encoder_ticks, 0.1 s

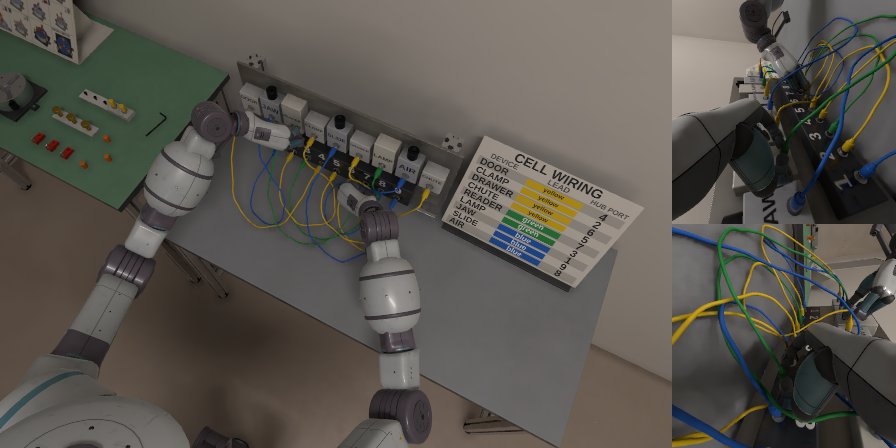R joints 71 19 -40 83 48 -47 -72, 934 5 81, 78 -1 -62, 3 100 2, 0, tips 23 44 133, 32 72 136, 9 56 78. L joints 71 27 -15 85 64 -68 -92, 941 247 213, 78 2 -62, -2 100 0, 0, tips 24 -44 133, 28 -73 136, 9 -56 79. Torso joints 441. Base. Camera 300 -236 1279, 37 20 -91, 46 -89 0
2857,2261,1590,2987,2599,1517,1230,0,23,44,133,32,72,136,9,56,78,2857,2357,1882,3010,2774,1271,1000,0,24,-44,133,28,-73,136,9,-56,79,441,0,0,2048

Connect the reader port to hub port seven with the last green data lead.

2857,2259,1589,2982,2607,1520,1223,0,26,59,126,29,58,128,9,56,78,2861,2354,1880,3001,2774,1272,996,0,26,-60,125,30,-57,127,9,-56,79,441,0,0,2048
